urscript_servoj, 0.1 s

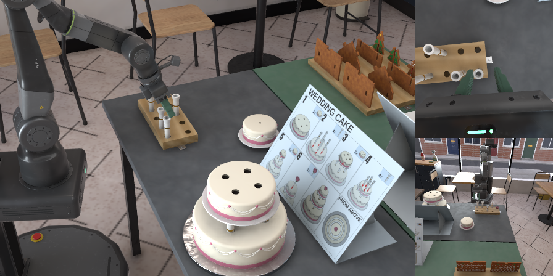R joints -20 10 111 -4 38 5, 451 63 923, 35 8 -93, 31 -95 3, 42. Torso joints 343. Base. Camera 465 -1424 1913, 6 80 -60, 100 -7 0
servoj([-0.3499, 0.1687, 1.9422, -0.0743, 0.6648, 0.0831])
rq_move(159)
set_torso([0.343])
set_base([0.000, 0.000, 0.0000])

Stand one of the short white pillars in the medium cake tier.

servoj([-0.3630, 0.1873, 1.9410, -0.0251, 0.6601, 0.0580])
